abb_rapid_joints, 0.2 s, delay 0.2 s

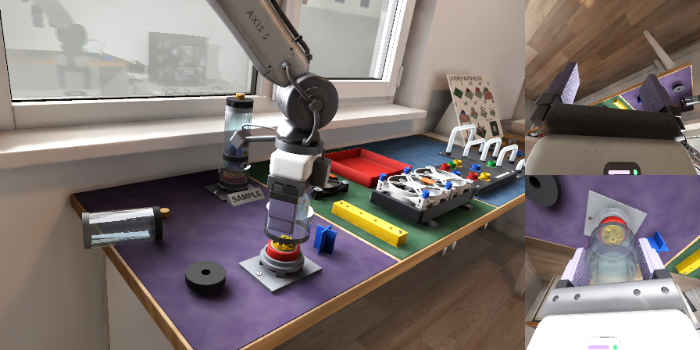R joints 42 23 -130 82 29 -42 -149, 223 -162 103, 0 0 -100, -97 26 0, 71. L joints 20 -5 -4 72 -3 -93 6, 522 164 284, 0 0 -100, 0 -100 0, 94. Torso joints 717. Base. Camera 752 -178 360, -93 -6 -36, -10 99 10
T_ROB_R: MoveAbsJ [42.0,22.8,-129.7,81.8,29.1,-42.3,-148.8], vmax, fine, tool0;
T_ROB_R: g_MoveTo 71.2;
T_ROB_L: MoveAbsJ [20.0,-5.2,-4.3,72.2,-3.4,-92.6,5.7], vmax, fine, tool0;
T_ROB_L: g_MoveTo 94.0;
Set_torso [716.8];
Set_base [0.0,0.0,0.0];

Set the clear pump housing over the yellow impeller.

T_ROB_R: MoveAbsJ [41.2,22.4,-129.7,79.9,29.1,-41.2,-148.9], vmax, fine, tool0;
T_ROB_R: g_MoveTo 65.3;
Set_base [0.0,-0.1,0.0];
